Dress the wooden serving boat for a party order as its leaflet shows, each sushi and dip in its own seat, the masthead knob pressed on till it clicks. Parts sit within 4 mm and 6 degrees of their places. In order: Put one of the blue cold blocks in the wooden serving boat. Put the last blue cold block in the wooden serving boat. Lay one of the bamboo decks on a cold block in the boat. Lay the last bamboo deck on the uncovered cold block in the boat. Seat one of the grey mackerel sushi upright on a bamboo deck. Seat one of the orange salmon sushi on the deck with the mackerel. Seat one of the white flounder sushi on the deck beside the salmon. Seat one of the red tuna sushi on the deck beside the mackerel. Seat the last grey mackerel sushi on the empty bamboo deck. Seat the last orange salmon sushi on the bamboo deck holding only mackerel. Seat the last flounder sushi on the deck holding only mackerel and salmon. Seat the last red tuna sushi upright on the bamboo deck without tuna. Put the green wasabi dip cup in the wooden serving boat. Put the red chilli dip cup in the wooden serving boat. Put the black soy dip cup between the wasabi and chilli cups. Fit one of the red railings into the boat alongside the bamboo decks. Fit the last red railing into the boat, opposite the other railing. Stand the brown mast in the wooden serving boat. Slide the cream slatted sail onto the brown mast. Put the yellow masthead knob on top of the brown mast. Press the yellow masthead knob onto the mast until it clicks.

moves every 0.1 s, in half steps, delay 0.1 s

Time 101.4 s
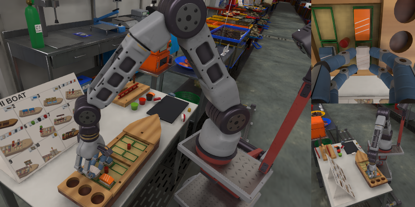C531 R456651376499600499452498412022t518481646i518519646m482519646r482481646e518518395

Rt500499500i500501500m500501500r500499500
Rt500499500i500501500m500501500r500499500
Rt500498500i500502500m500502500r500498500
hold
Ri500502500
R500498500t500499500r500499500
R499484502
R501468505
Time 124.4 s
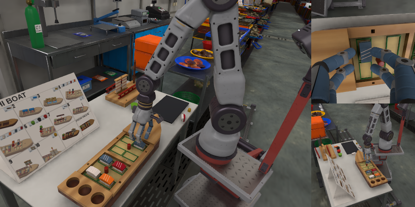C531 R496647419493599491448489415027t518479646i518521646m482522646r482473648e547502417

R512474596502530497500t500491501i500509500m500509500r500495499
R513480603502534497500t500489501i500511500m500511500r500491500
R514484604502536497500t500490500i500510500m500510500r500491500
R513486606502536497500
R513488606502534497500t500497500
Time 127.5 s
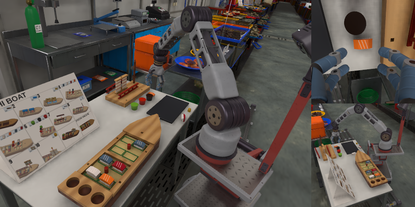C531 R513651559493600504416492553057t518463647i518536646m482537646r482463647e548533486

R499538502501498498500
R499548502
R497548501
R499536502502500501500
R497528501
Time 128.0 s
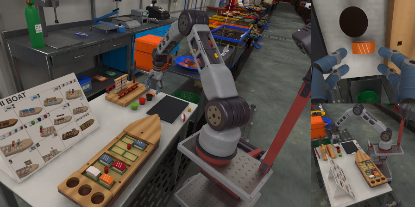C531 R513659559493600505415492552057t518463647i518536646m482537646r482463647e546538489

R499520502
R500512500
R500504500
hold
Rt500502500i500498500m500498500r500502500
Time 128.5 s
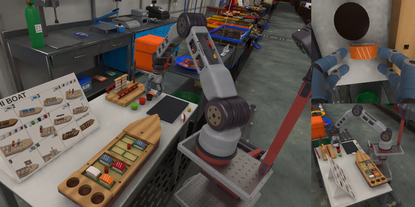C531 R512665559493600505415491552057t518463647i518536646m482537646r482463647e545540491

Rt500505500i500495500m500495500r500505500
Rt500505500
Rt500505500i500495500m500495500r500505500
Rt500505500i500495500m500495500r500505500
Rt500502500i500497500m500497500r500503500
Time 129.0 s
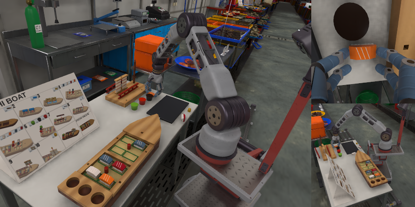C531 R512665559493600505415491552047t518469647i518531646m482531647r482469647e545540491

Rt500505499i500492499m500493499r500507499
Rt500507498i500489498m500492498r500509498
Ri500490498r500507498
Rt500509498i500488497m500493498r500507498
Rr500504499
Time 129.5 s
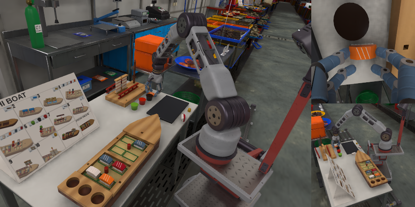C531 R512665559493600505415491552044t518470646i518530647m482522645r482478645e545540491

Rm500497500
Ri500489498m500500501r500500501
R502500501t500506499i500492499m500504501r500496501
R504496505t500505499i500494499m500505501r500495501
R508492510t500504499i500494499m500506501r500495501
R521492520t500503500i500495499r500496501
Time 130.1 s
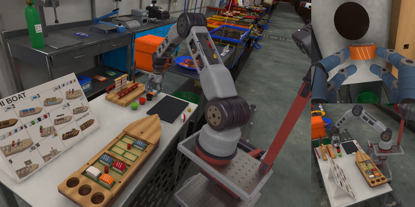C531 R513665560493600505415491552044t518471647i518531647m482522645r482478645e545540491

R532498528t500502500i500496500
R528506524i500498500
R515510514t500501500
Ri500499500
Rt500500499i500501500
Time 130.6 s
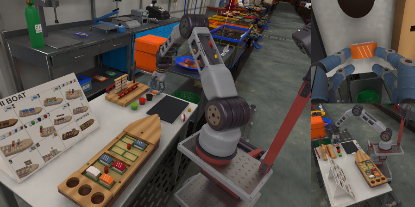C531 R518664565493600505415491552040t518472647i518528646m482525646r482475646e548541493

Rt500499500
Ri500502501m500501500r500499500
Rt500499500i500502501m500502500r500498500
Rt500497500i500504501m500504500r500496500
Rt500494500i500509501m500508500r500492500
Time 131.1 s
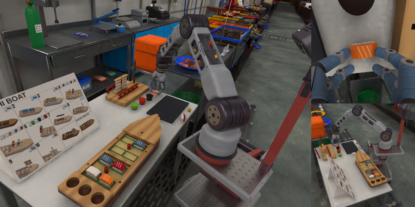C531 R518664565492600505415491552042t518470647i518529646m482526646r482474646e549542494

Rt500492500i500513501m500510501r500489501
Ri500512500m500509501
Ri500503500
Ri500498500r500498500
hold
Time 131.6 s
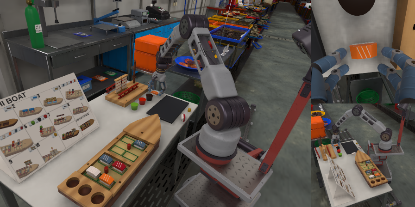C531 R518665565493600505415491552064t518462647i518542647m482538647r482463647e548542494

hold
R500486500
R500468500500498500500i500499500
R500456500500488500500
R498456499501478498500
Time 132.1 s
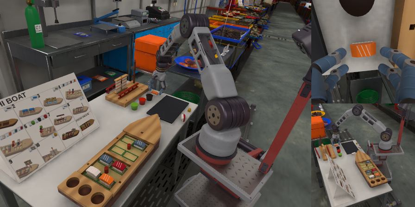C531 R518662565493600505415491552062t518462647i518539647m482538647r482462647e549540493

R497466498500462496500
R493478496500448496500t500502500i500498500m500498500r500502500
R493484496500440496500t500505500i500495500m500495500r500505500
R495484497500438496500t500508500i500492500m500491500r500509500
R495486497500438496500t500505500i500490500m500495500r500505500
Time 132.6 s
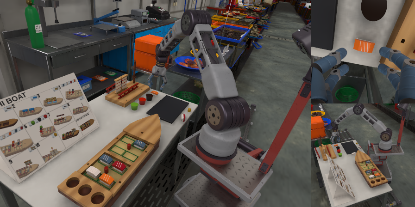C531 R517654564494600504401494516057t518464647i518537647m482537647r482464647e549537490

R496486495500440496500t500505500i500495500m500495500r500505500
R496486495500440496500t500501500m500498500r500502500
R495484497500438496500t500505499i500494498m500493498r500508498
R493484496499438497500t500501500i500498500m500498500r500502500
R493484496499438497500t500502500i500497500m500498500r500502500
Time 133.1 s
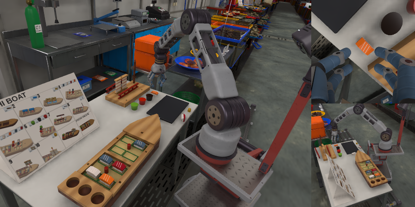C531 R516650563497600502406498466043t518470647i518529647m482530647r482470647e548536488

R493484496499440497500t500505499i500493499m500493499r500506499
R493486496499440497500t500501500i500499500m500499500r500501500
R496492495499446497500i500502500r500499500
R498500496499456497500m500503501r500497501
R499514497498472499500
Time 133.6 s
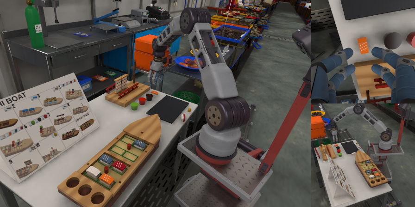C531 R515646562499600500443500418035t518474646i518524646m482525646r482475646e547535487

R498526499498488499500
R500520500
hold
hold
hold
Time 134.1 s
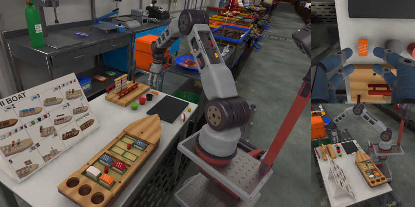C531 R514650562500600500454500411037t518473646i518526646m482526647r482474647e546536488

R500512500
R500524500
R501540498
R503548499502500501500
R502546501
R500538500t500501500i500499500m500498500r500502500
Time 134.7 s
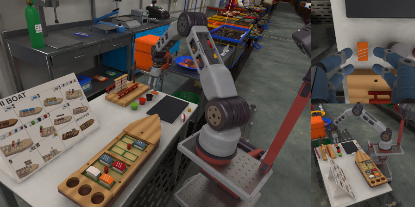C531 R515657561500600500454500411037t518473646i518526646m482526647r482474647e545540491

R500528500t500505500i500496500m500495500r500505500
R500524500t500508500i500492500m500495500r500505500
R500514500t500504500i500496500m500495500r500505500
Rt500504500i500496500m500495500r500505500
Rt500504500i500496500m500495500r500505500
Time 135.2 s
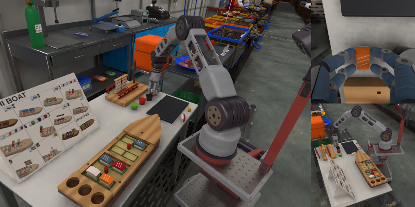C531 R515665561500600500454500411025t518480646i518521646m482521647r482479647e544543493

Rt500503499i500495499m500495498r500505498
R500496500t500506498i500491497m500491496r500509496
R500482500i500491496m500491496r500509496
R498464496i500491497
R495446478
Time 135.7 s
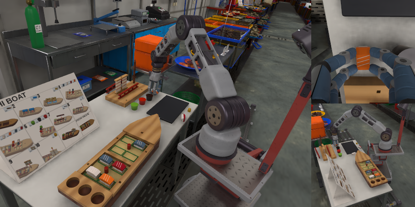C531 R515663561500600500454500411021t518482646i518519646m482518646r482481646e544543493

R487438455i500492498m500492498
R479448427
R473470405
R472480395
R469482395
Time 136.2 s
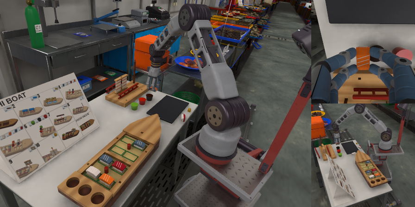C531 R512651550500600501454500411021t518482646i518519646m482518646r482482646e545529480

R469482395
R470482394
R470482394
R470484394
R472486395498502499500
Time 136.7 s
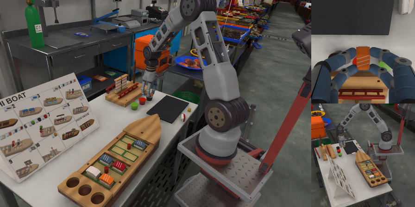C531 R503646518500600501454501411021t518482646i518519646m482518646r482482646e543517463

R471488396
R469488395
R470488394
R470488394
R470490394
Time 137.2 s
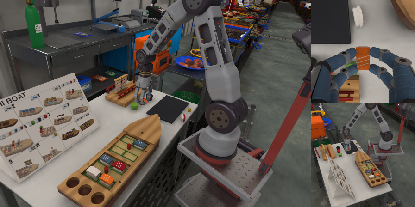C531 R496643490500600501453501412021t518482646i518519646m482518646r482482646e542509446

R470492394
R469492395
R469492395
R470494394
R470494394
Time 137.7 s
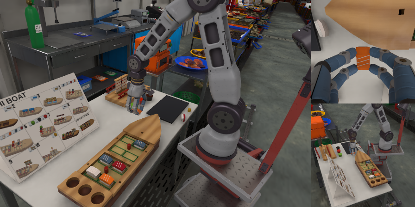C531 R489640464500600501453501412021t518482646i518519646m482518646r482482646e542505432

R469494395
R469496395t500506498i500491497r500507498
R469498395
R470498394
R469498395499502502500
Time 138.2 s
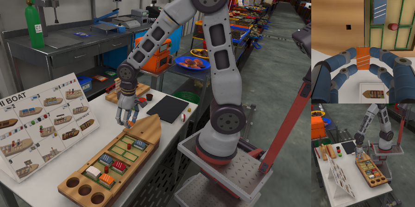C531 R481639435500600501453501412021t518482646i518519646m482518646r482481646e541504420

R470502405
R476510420
R484522449
R491528476
R497520493
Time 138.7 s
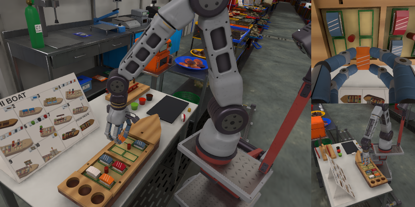C531 R474641409500600501452500412021t518482646i518519646m482518646r482481646e536506411

hold
hold
hold
R500510500498498499500
R500520500498498496500
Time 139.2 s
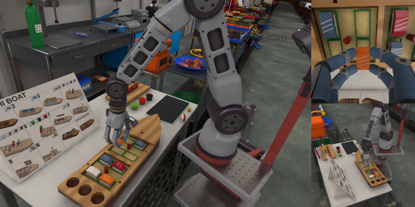C531 R474644409500600500452500412021t518482646i518519646m482518646r482481646e534507411

R500528500498498496500
R500530500t500505498i500493497m500494498r500506498
R499528502t500502499i500498499m500498499r500502499
R500524500t500499500i500501500m500501500r500499500
hold
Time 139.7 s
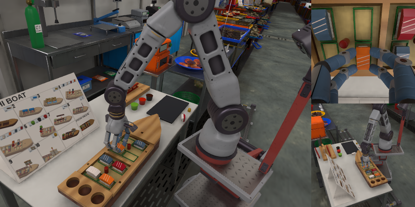C531 R474651409502600499453500412022t518481646i518519646m482519646r482481646e527510411

R500504500t500499500i500501500m500501500r500499500
Rt500499500i500501500m500501500r500499500
Rt500498500i500502500m500502500r500498500
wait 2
R500484500t500499500m500501500
R502462501
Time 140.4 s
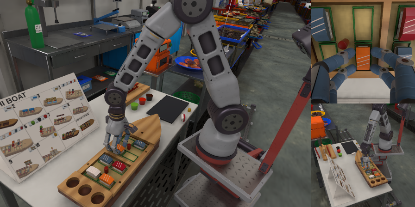C531 R474652409501600499453499412028t518478646i518522646m482522646r482478646e526511411

R503430502500502500500
R508406502500504500500t500498500i500502500m500502500r500498500
R517394506500508500500t500494500i500506500m500506500r500494500
R532400512501514498500t500491500i500509500m500509500r500491500
R558422521503524499500t500490500i500511500m500511500r500489500
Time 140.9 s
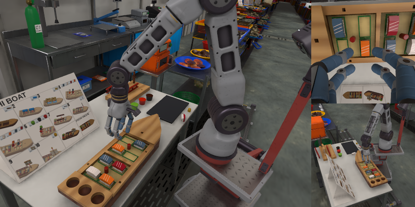C531 R477630410501600499449499414036t518474646i518526646m482526646r482474646e543503412

R581446528503534499500t500490500i500511500m500511500r500489500
R594466538504540498500t500491500i500510500m500510500r500490500
R598480547504546498500
R593484556504550498500
R587484564505552499500
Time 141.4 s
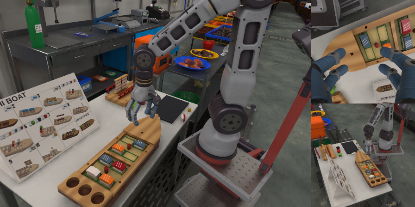C531 R499618420501600501423501437064t518460646i518540646m482540646r482460646e570497413

R576484576505554499500
R565484586505556499500
R549484597505556499500
R533482604507554500500
R516482610507552500500
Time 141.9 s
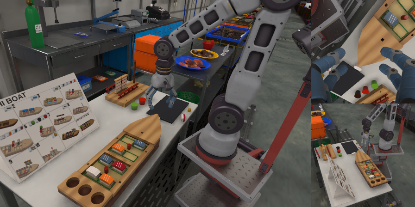C531 R517614443502600503402503482065t518460646i518540646m482540646r482460646e586497410

R501488610507550500500
R490500610506546501500
R484516605506540501500
R484550586506532501500
R486582562504524500500
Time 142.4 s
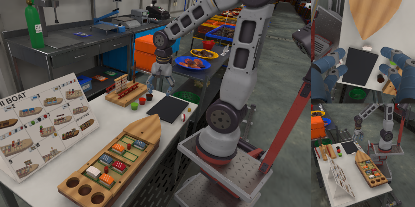C531 R516614471503600506403501524065t518460646i518540646m482540646r482460646e575497416

R490602540504516500500
R493610526504508500500
R496610514502504501500
R498604508
R500582504502502501500
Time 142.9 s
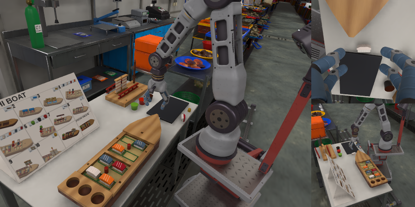C531 R514641479504600507406501535065t518460646i518540646m482540646r482460646e555502434

R499554502
R500526500
hold
hold
R498500499
R498502499
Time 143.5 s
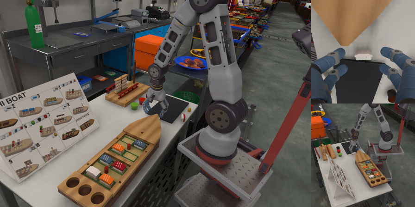C531 R514651480503600508407500535065t518460646i518540646m482540646r482460646e546507443

R500516500
R500532500
R500550500
R499560502t500502500i500498500m500498500r500502500
R501554503t500505500i500495500m500495500r500505500
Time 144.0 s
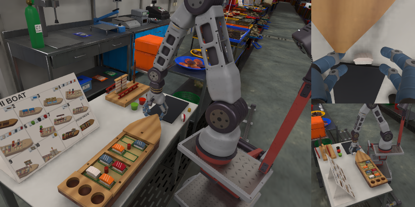C531 R514658479503600508406500535065t518460646i518540646m482540646r482460646e542510447

R501536503
R499516502t500504500i500495500m500495500r500505500
R500506500t500504500i500495500m500495500r500505500
Rt500501500i500499500m500499500r500501500
Rt500502500i500497500m500497500r500503500
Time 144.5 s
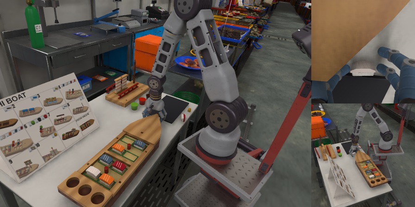C531 R514666480503600508407500535054t518465646i518535646m482535646r482465646e536515453

Rt500506499i500492499m500492499r500508499
Rt500503500i500497500m500497500r500503500
Rt500500501
Rt500502500i500497500m500494499r500506499
Rt500506499i500491499m500489498r500511498
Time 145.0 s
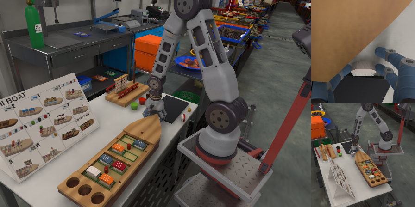C531 R514666480503600508406500535045t518469647i518530646m482531647r482469647e536515453

Rt500506498i500492498
hold
Rt500497501i500506501m500498500r500502500
hold
Rm500497500r500503500
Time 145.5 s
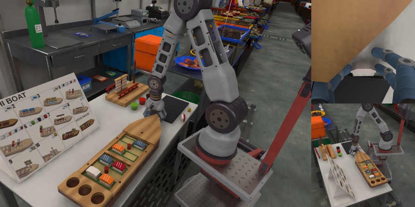C531 R514666480503600508406500535036t518473646i518525645m482531647r482469647e536515453

Ri500502501m500496500r500504500
Rr500505500
R500498500m500495499
R500484500r500505499
R501468503497500501500m500494499r500506499
R505452508491500504500
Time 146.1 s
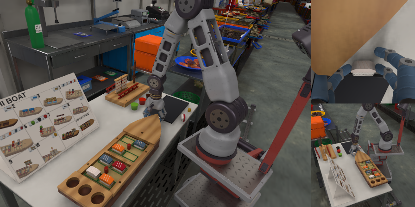C531 R514664480503600508406500535041t518472646i518529647m482531647r482469647e537514452

R508446514481500508500m500494499r500507499
R512464519469500512500m500493499
R513488524460500516500r500507498
R516502528454500519500m500492499r500508498
R517502534448500520500
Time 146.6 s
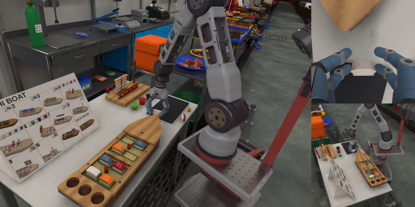C531 R516655484494598483407500536041t518472646i518529647m482531647r482470647e547511454

R520504537443500522500m500491498
R521506538441500525500r500508498
R521506536441500525500
R521506536442500523500m500490498r500509498
R522508534440500522500
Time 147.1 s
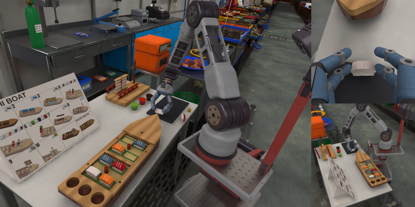C531 R521655492476573437407500536041t518472646i518529647m482530647r482470647e553527482

R522510534440500522500r500510498
R519510530445500521500
R516510524458500515500m500489497
R511510513473498510500r500511498
R504516505486498503500
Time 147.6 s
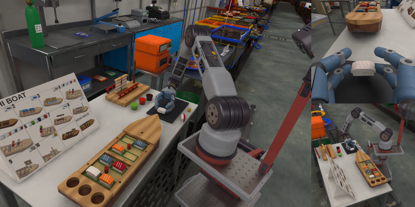C531 R526656500466533412407500536041t518472646i518529647m482530647r482470647e558554504

R501518498t500497500i500503500m500492498r500508498
R501510498500500500500t500493500i500507500m500496498r500504498
Rt500490500i500510500m500501499r500499499
Rt500491500i500509500m500505499r500496499
Ri500506500m500506500r500494500
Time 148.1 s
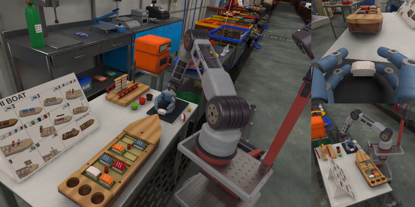C531 R526659500467529410406500535057t518463647i518536647m482531646r482468646e558560507

Rm500507500r500493500
Rm500506501r500494501
hold
hold
Rm500501500r500499500
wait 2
R506496513
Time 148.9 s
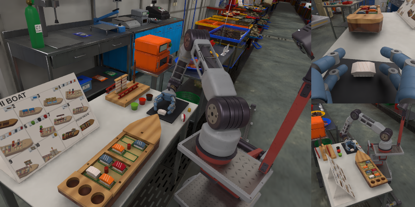C531 R526659500467530410406500535064t518460647i518540647m482540646r482460647e558560507

R510490529
R517484545503500502500
R520480549509498505500
R512480531522492513500
R501482505537486520500
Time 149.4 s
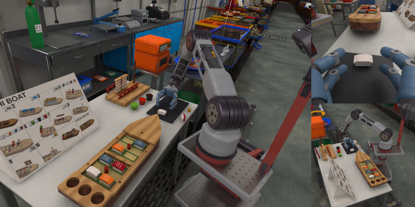C531 R530655509467533412406496534064t518460646i518540647m482540646r482460647e561560508

R496482491547482523500
R495482490551478524500
R496482488551474524500
R496482488550470521500
R494482487550468518500
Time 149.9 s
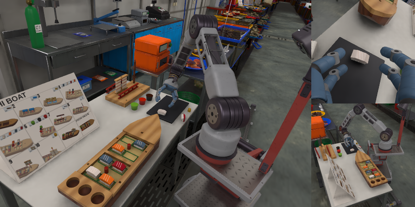C531 R529651507472561426406465506064t518460647i518540647m482540646r482460647e560542497

R494482487548466517500
R495482485547464514500
R495482485547462512500
R494482487546460509500
R496482488544458508500
